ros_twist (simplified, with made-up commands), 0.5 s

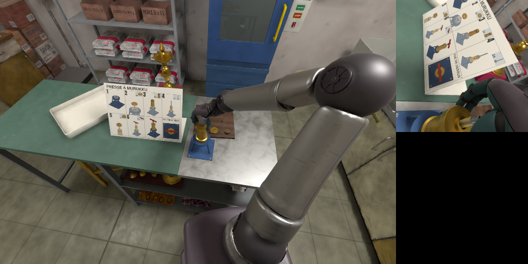R 531 75 199, 2 -4 -100, 75 66 -1, 51, tips 15 12 124, 24 77 125, 6 77 125, -10 42 56, -22 41 51. Base. Head -6 52. Camera 16 145 811, 61 -6 -79, -11 -99 0

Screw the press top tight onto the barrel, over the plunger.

twist: {linear: {x: 0.001, y: 0.001, z: 0.001}, angular: {x: 0.00, y: -0.01, z: -0.77}}
gripper: {position: 0.036}
thumb: {thumb_x: 0.003, thumb_y: -0.001, thumb_z: 0.000}
index: {index_x: -0.002, index_y: 0.000, index_z: 0.000}
middle: {middle_x: 0.000, middle_y: -0.002, middle_z: 0.000}
ring: {ring_x: 0.000, ring_y: 0.003, ring_z: -0.003}
little: {little_x: -0.001, little_y: 0.004, little_z: -0.001}
cmd_vel: {linear: {x: 0.000, y: 0.000}, angular: {z: 0.000}}
head: {pan: 0.00, tilt: 0.00}
